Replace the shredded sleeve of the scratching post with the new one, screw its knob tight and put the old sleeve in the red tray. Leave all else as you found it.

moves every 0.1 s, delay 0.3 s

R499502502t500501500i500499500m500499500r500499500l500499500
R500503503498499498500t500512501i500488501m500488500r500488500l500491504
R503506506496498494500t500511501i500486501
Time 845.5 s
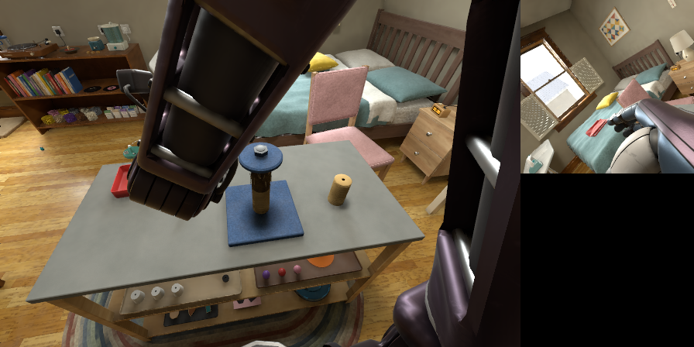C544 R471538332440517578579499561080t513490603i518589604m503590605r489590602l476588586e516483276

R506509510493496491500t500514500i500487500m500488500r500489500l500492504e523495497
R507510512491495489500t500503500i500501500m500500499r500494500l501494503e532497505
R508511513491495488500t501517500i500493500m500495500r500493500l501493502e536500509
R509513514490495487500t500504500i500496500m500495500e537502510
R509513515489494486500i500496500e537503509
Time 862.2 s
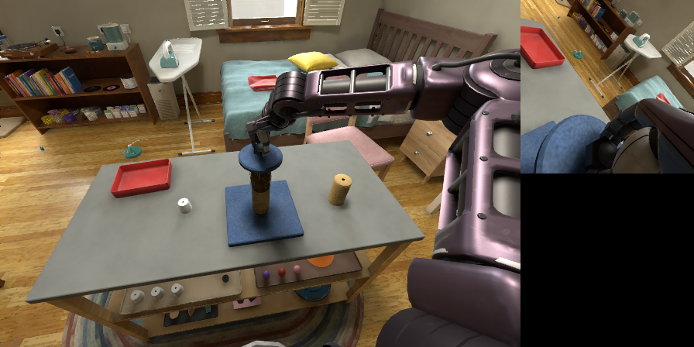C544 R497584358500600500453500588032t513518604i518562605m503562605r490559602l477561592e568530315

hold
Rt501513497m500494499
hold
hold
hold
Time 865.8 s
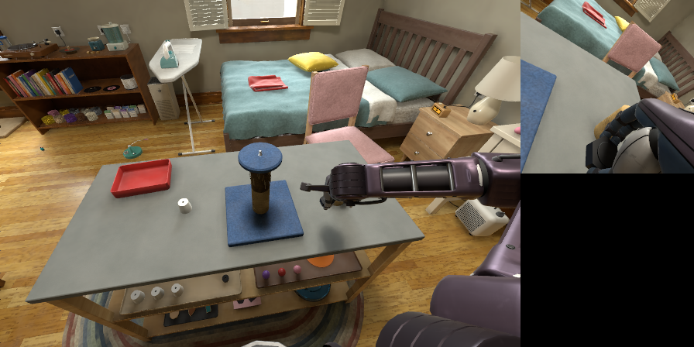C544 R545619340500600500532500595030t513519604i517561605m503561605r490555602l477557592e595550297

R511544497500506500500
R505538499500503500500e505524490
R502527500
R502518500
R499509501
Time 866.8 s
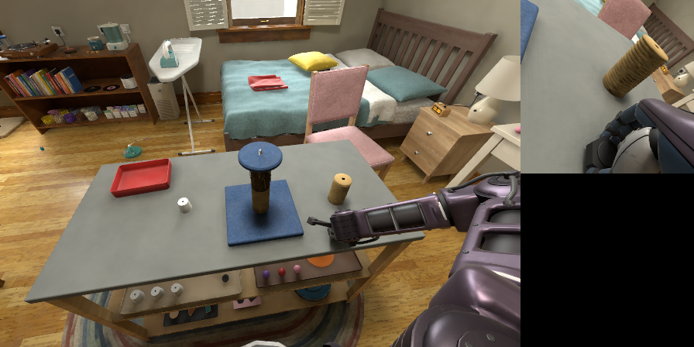C544 R555648336500600500547500588030t513519604i517561605m503561605r490555602l477557592e592564300

hold
R500502501
hold
hold
hold
R499501501t501507498i499496499m500497499
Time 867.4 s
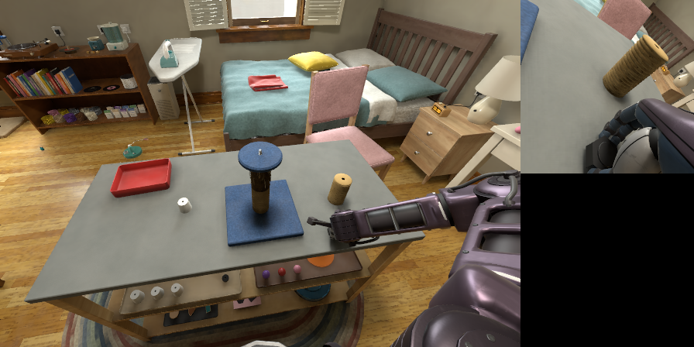C544 R555649336500600500547500588030t512519604i519561605m503562606r490555602l477557592e592564300

R499500501t500501500i500499500m500499500
Rt500498500i500502500m500502500r500502500l500502500
R499498502t500496500i501504500m500505500r500505500l500505500
R499489501t500490500i500511500m500511500r500512500l500515500
R498478501500500501500t501478500i500521500m500521500r500527500l499522497
R494471500501498506500t501480500i499519500m500518500r500524500l500519496
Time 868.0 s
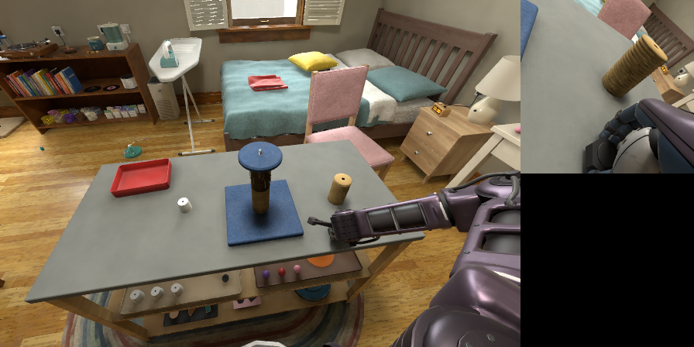C544 R555648336500600500547500588034t511516604i519562605m503563606r490556602l477558592e592563299

R489470498503495512500r500516499l500511496
R486476498503494515500l500505498
R485482499503494516500l500503498
R484486501504493517500
R484486503504493517500
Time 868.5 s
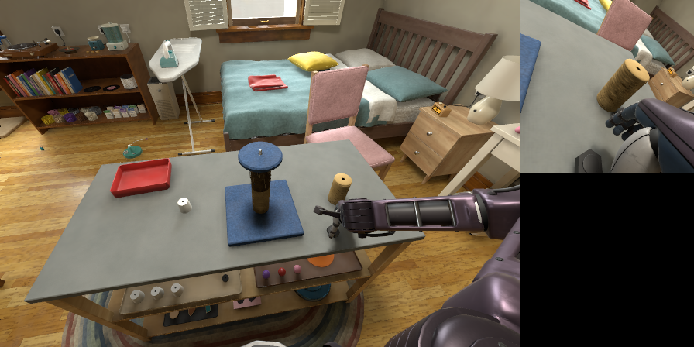C544 R552634335487599503543503590078t512494604i518585605m503585606r489584602l477582589e598560291

R485487504504494517500
R485487506504494517500
R485487509504493517500
R485487510504493517500
R485487512503494517500
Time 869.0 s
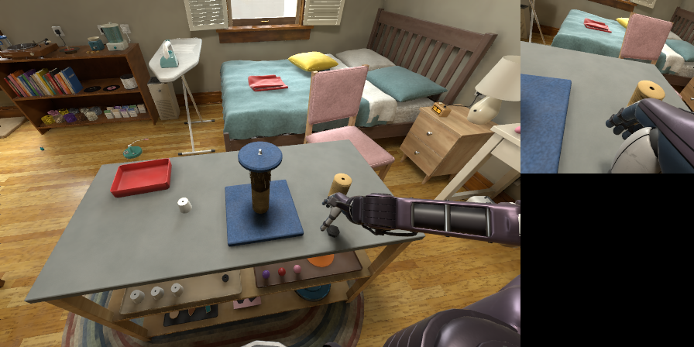C544 R543625336457590506530508595079t512493604i518585605m503585606r489585602l477582589e604558280

R485487514503494517500
R485487517504493517500
R486488517504494516500
R489492514503496512500
R492496510502497508500
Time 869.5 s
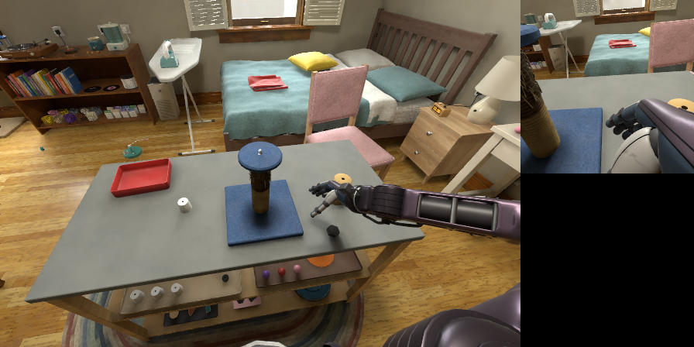C544 R534617342430571504515509598079t512493604i518585605m503585606r489585602l477582589e605558279

R494498508501498506500
R494499507500498505500
R492500506500497505500
R492499507500496505500e502497495
R491495514502497509500e500496501
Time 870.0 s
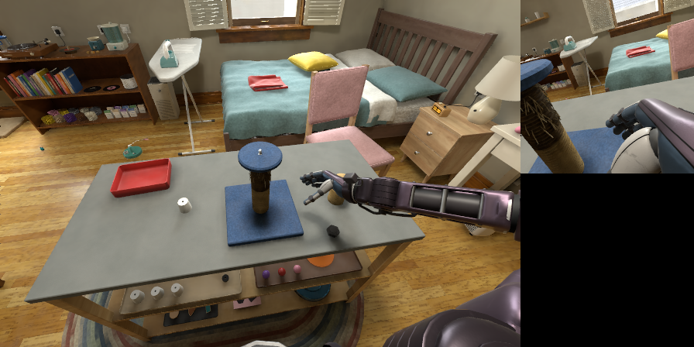C544 R529612348418557502506507600079t512493604i518585605m503585606r489585602l477582589e603558283

R488490522504497513500
R482489525505496515500
R473490522503495514500
R470496514502497510500
R473501506e494496510
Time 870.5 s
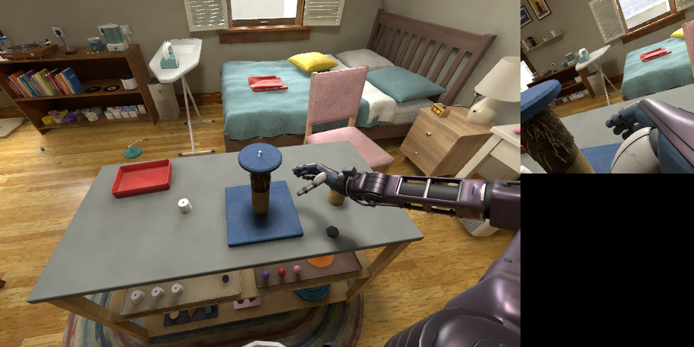C544 R524609355409542498499503600079t512493604i518585605m503585606r489585602l477582589e599559290

R483503501500500501500e499493502
R493502501
hold
hold
hold
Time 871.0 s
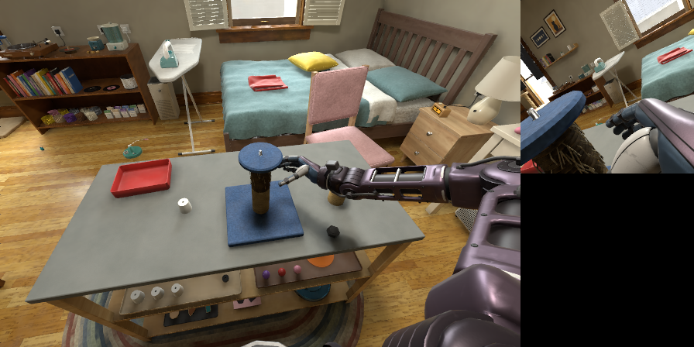C544 R511606359405531495494500600079t512493604i518585605m503585606r489585602l477582589e591559302

hold
R491503502
R483504502
R478505502
R477505501
R479505501
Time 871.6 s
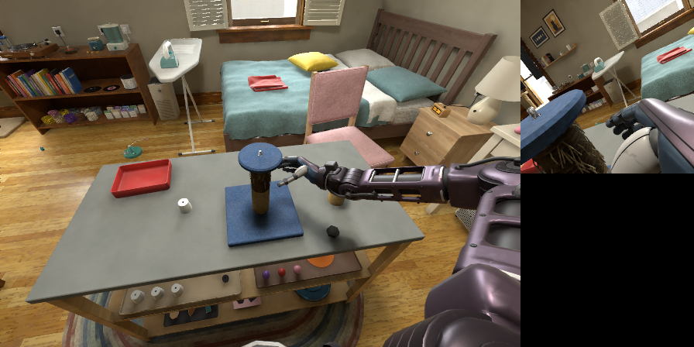C544 R510606359405531495494500600079t512493604i518585605m503585606r489585602l477582589e590559302

R483505501
R490504502
hold
hold
hold
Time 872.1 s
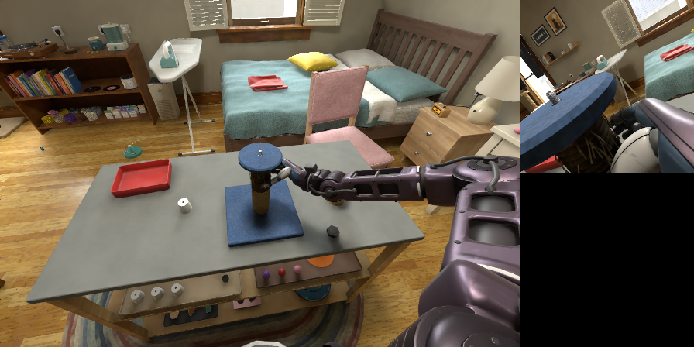C544 R499608358405531495494500600079t512493604i518585605m503585606r489585602l477582589e585563307

R500502502
Rt500506500i500495500m500496499r500495500l500495502
hold
Rt500505500i500496500m500495500r500495500l499495502
Rt500505500i500496500m500494500r500495500l499495501
Rt500506500i500496500m500494500r500495500l499496500
Ri500496500m500495500r500495500l500498499
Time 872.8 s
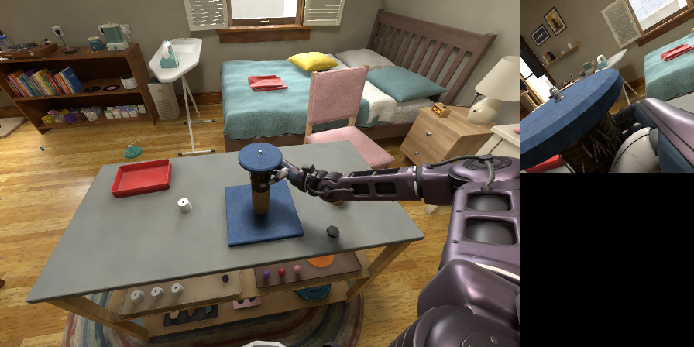C544 R498608358405531495494500600069t513499604i518580605m503582605r489581602l478576591e585563307

Rt500505500i500496500m500495500r500495500
Rt500505500i500496500m500495500r500495500
Rt500505500i500496500m500495500r500495500l499497499
Rt500499500i500496500m500500501r500495500l500495500
Rt500503500i500499500m500499500r500499500l500500501
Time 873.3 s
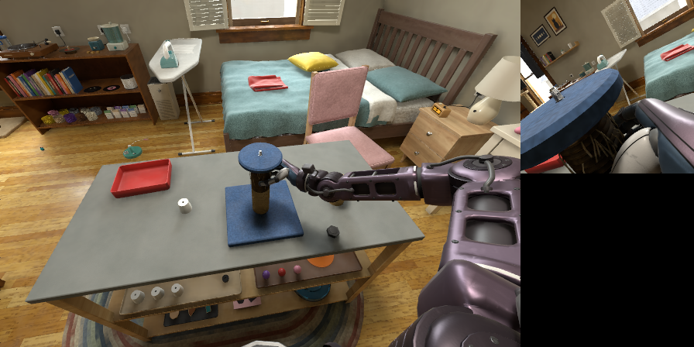C544 R498608358405531495494500600056t513505604i518574605m503573605r490573602l477570592e585563307

Rt500509500i500498500m500498500l500502500
Rt500512500i500497500
Ri500496500m500497500r500499500
Ri499495500m500496499
Rl500499500
Rr500498500
R500501503i500496500m500497500
R500492503
R500481503
R500473503
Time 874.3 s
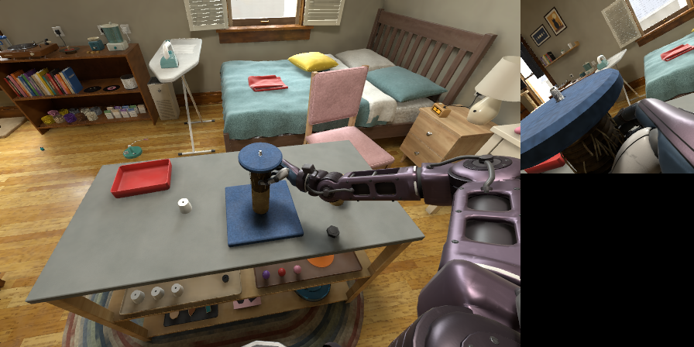C544 R498608358405531495494500600050t512509605i517572605m503571605r489571602l477568591e585563307

R501470503t503509500
R501469503
R501470504t503509499r500499500
R500471504
R500470504t504509499r500499500
